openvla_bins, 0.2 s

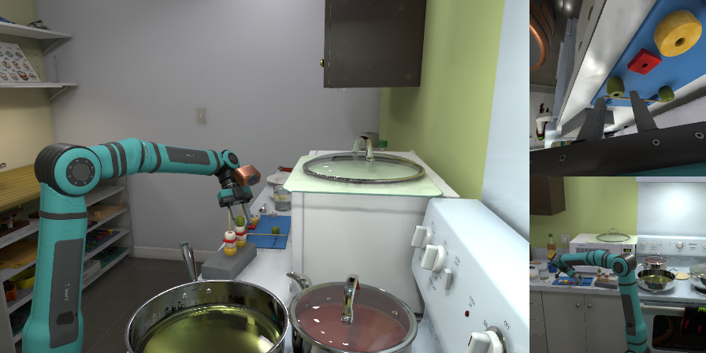R -72 154 1280, 32 88 -34, 87 -13 47, 35. Base. Camera 491, -2 -97 -23

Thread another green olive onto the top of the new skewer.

129 137 130 128 128 128 82 128 128 128
